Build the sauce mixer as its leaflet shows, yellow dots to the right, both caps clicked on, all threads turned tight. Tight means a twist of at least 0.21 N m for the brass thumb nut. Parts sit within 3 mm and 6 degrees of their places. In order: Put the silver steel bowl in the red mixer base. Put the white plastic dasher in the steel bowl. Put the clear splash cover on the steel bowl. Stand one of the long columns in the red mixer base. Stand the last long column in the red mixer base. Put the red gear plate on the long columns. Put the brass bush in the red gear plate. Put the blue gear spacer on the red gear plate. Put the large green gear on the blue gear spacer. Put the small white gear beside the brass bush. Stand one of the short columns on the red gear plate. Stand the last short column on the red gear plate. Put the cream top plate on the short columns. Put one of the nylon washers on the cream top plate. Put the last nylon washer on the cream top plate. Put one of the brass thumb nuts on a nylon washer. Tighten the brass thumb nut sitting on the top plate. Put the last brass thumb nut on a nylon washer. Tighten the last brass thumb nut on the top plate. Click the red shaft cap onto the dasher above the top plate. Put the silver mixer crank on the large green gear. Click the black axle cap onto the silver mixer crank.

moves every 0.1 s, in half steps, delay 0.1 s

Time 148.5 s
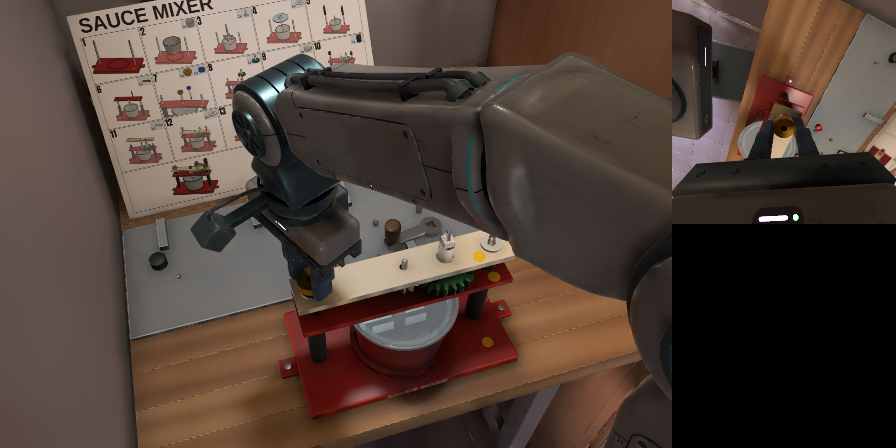C551 R489638343500600500449500586028e540547278

R500500500500604500500
R500500500500604500500
R500500500500606500500
R500500500500606500500
R500500500500606500500
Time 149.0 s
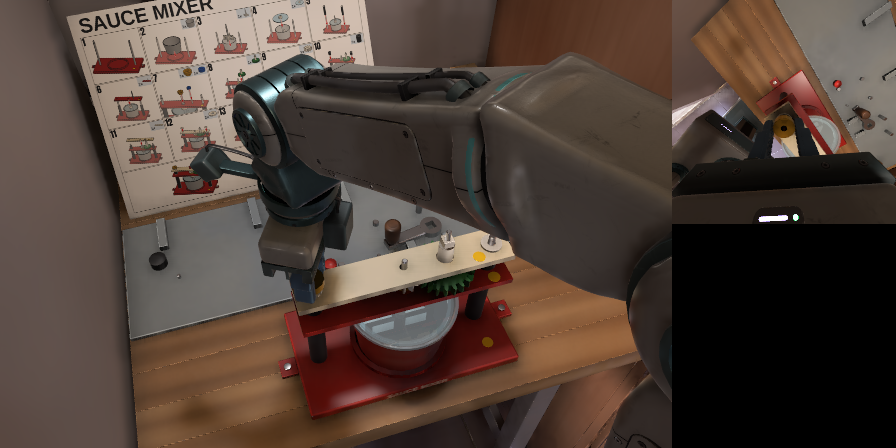C551 R489638343500600500543500590028e540547278

R500500500500604500500
R500500500500604500500
R500500500500606500500
R500500500500606500500
R500500500500606500500
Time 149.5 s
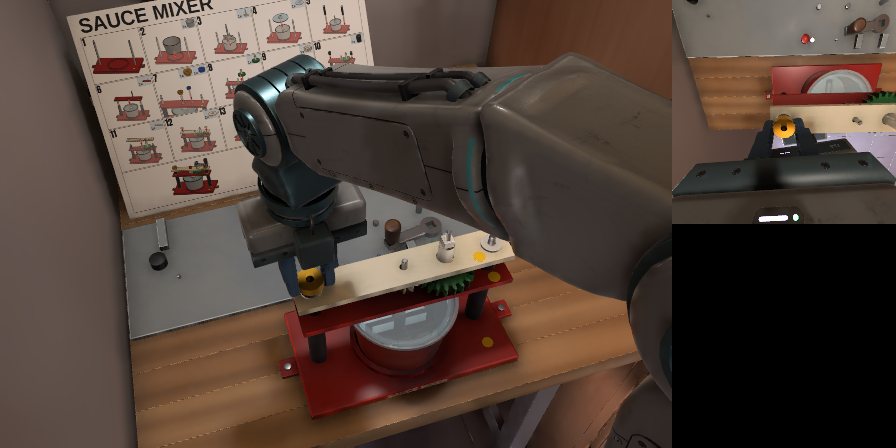C551 R489638343500600500599500514028e540547278

R500500500500606500500
R500500500500604500500
R500500500500604500500
R500500500500606500500
R500500500500606500500
